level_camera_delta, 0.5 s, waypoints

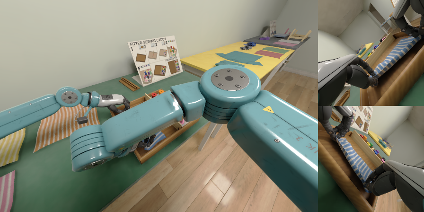R -53 380 205, 11 99 8, 66 -13 74, 0, tips 15 44 122, 22 55 125, 4 53 123. L -163 368 367, 26 94 21, -83 33 -44, 0, tips 17 -42 124, 22 -55 124, 3 -46 117. Base. Head 0 42. Camera 1198, 0 67 74, 100 0 0

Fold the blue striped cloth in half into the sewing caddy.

R499502500t502513494i498488495m501498499 L496502497500500500500t501487495i499510496m501504497 B500500500
